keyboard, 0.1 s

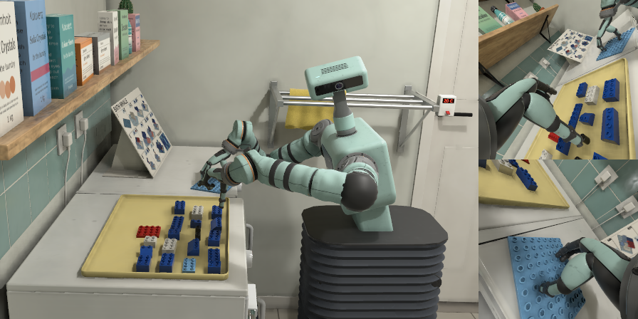R -63 656 1849, -1 100 -1, -96 -1 -29, 56, tips 13 5 104, 18 74 106, 3 74 105. L -62 555 1442, -28 92 27, 67 39 -64, 61, tips 13 11 103, 13 -89 104, 5 -37 63. Base. Camera 1527, 1 30 95, 100 -4 0

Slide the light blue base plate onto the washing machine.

R> a2 s6 q1 x1 L> x1
